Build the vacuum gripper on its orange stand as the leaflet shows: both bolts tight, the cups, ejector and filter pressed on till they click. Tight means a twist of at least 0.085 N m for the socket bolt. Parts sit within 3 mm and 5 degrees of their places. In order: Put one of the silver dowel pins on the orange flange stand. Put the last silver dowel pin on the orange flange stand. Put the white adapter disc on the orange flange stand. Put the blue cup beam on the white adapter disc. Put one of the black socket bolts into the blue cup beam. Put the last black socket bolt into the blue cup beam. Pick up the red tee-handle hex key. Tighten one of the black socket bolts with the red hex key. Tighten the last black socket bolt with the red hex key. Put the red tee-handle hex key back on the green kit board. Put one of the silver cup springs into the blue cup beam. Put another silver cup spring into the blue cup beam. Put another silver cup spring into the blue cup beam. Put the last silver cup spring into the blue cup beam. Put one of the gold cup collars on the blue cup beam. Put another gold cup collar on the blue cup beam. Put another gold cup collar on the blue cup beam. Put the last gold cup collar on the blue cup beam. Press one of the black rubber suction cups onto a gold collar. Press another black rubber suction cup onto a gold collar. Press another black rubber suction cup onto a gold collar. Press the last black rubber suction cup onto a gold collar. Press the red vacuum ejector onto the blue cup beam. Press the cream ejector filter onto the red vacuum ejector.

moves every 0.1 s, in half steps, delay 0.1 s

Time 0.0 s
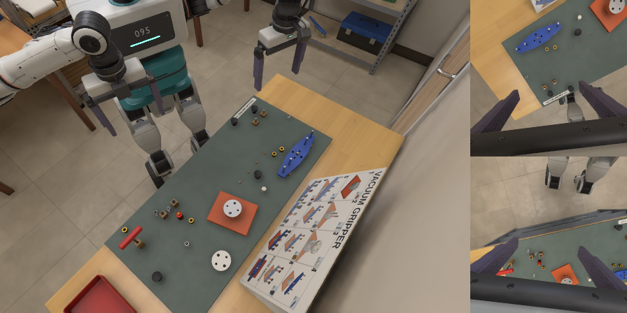C558 R435643368500600500586500552128e365602360 L533644410500600500415500448128e538600481

hold
B500500496
B500500485
B500500470
R498500498 L498500498 B500500456
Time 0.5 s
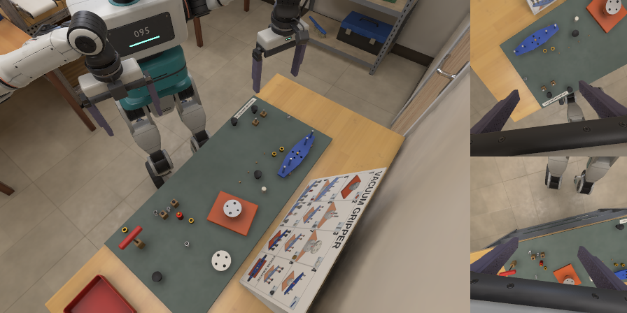C558 R432642367500600500587500549128e363602361 L531644407500600500413500450128e538600479

L497500497 B500500445
B500500436
R498500500 B500500431
B500500428
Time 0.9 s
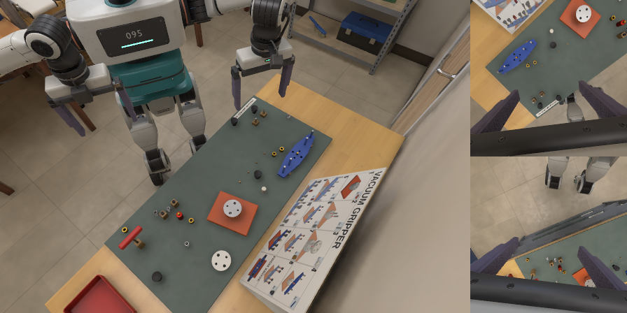C558 R413642365500600500594500533128e346602370 L517644386500600500406500466128e537600458

B500500429
B500500432
L500500500 B500500440
B500500450
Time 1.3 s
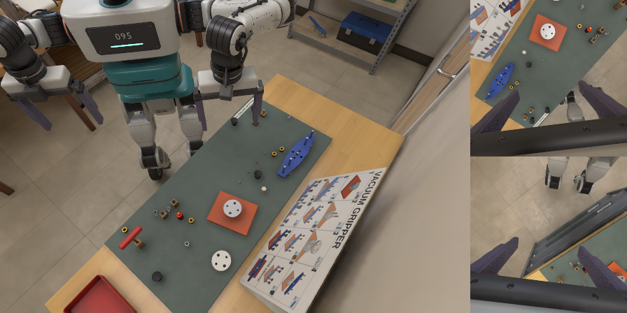C558 R389642367501600500599500513128e324602386 L496644365500600500401500487128e531600431

B500500462
R502500500 L502500502 B500500475
hold
R504500499 L504500501 B508500499
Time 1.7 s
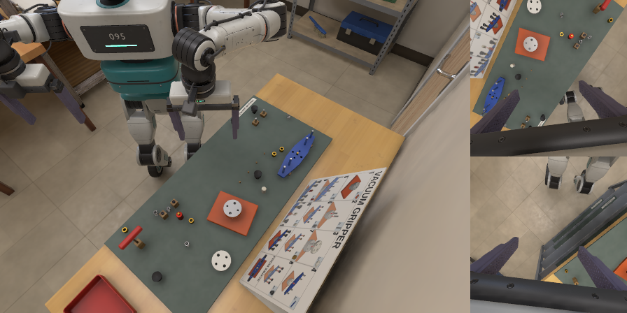C558 R378642369501600500600499502128e314602397 L484644357500600500400500497128e524600416

B521500501
B536500501
B548500500
B555500500
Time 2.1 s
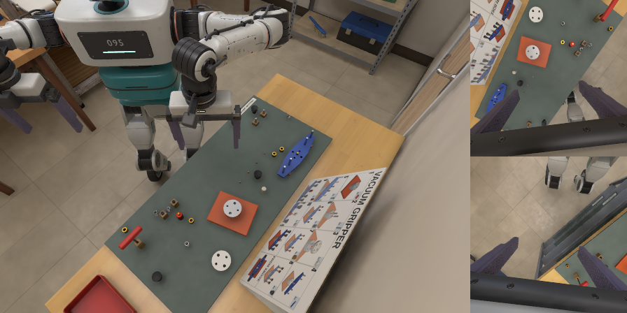C558 R379642358500600499600500503128e315602389 L485644347500600500400500497128e525600409

B558500500
B556500501
B550500501
B540500500
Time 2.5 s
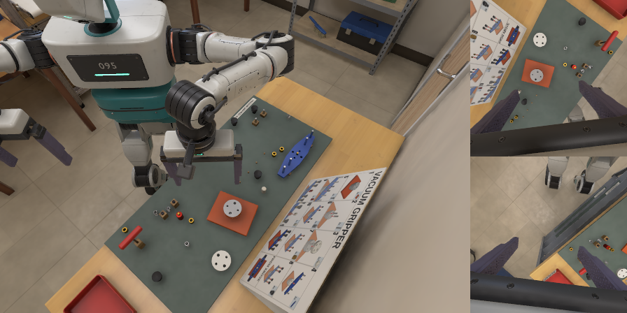C558 R380643333500600500600500503128e316602364 L486644321500600500400500497128e526600384

B527500500
R499498504 B512500500
B502500505
B498500515
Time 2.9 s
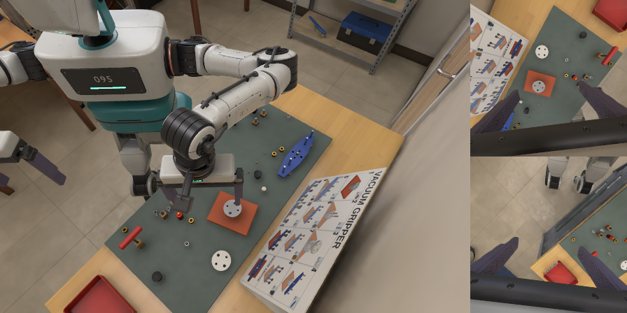C558 R381643323500600500600500503128e316602351 L487644311500600500400500497128e526600371

B499500527
L502502500 B500500539
B501500549
R502500502 L502500502 B501500558
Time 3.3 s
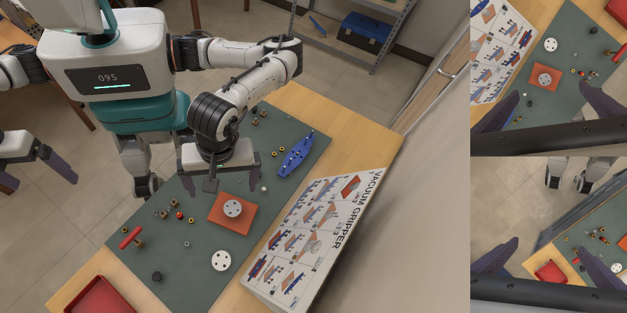C558 R391643321500600500599500512128e322602345 L497644320500600500401500487128e530600381

L502498502 B500500566
R502500500 B500500572
L500500502 B500500575
R502500500 B500500576
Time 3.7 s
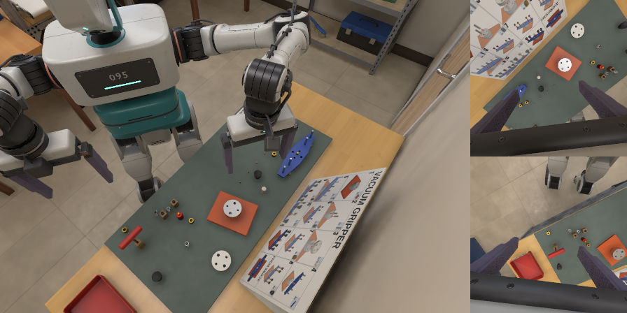C558 R414643320500600500595500532128e341602329 L518644340500600500406500467128e538600405

B500500576
B500500574
B500500569
B500500562
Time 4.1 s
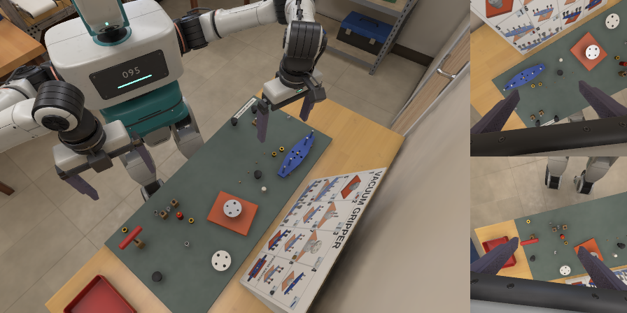C558 R439643323500600500585500553128e366602315 L536644367500600500416500446128e540600435

B500500554
R498500498 B500500544
L500500498 B500500533
R498500498 B500500521
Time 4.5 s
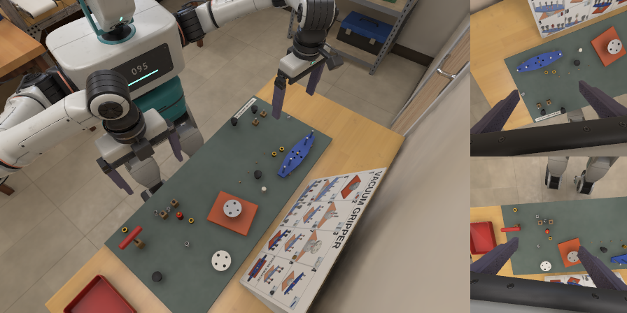C558 R455643329500600500576500565128e386602309 L544644387500600500425500434128e537600457

B500500509
R498500498 L499500496
hold
hold
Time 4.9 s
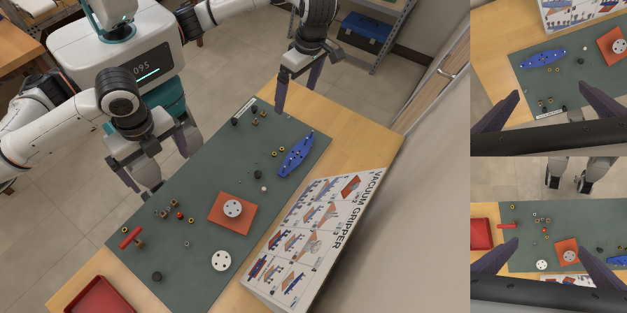C558 R457643330500600500574500567128e390602308 L545644390500600500426500432128e536600461

L500500502
hold
hold
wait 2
L502502502
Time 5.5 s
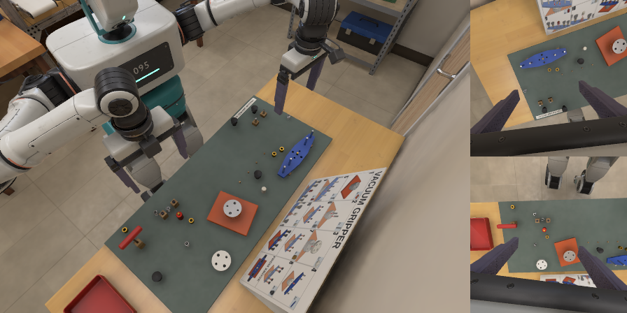C558 R457643330500600500574500567128e390602308 L545644390500600500426500432128e536600461

L504508501500500498500
L507514503499500496500
L509516504499502494500
L511520506496502493500
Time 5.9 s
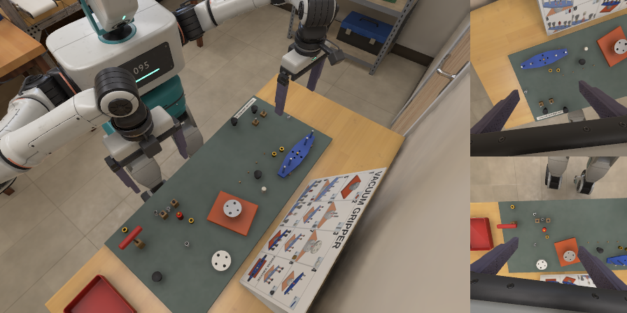C558 R457643330500600500574500567128e390602308 L546645390501600500426501432128e536601462

L513526505496502491500
L515530505494502491500
L518530500488500490500
L521528491481498490500
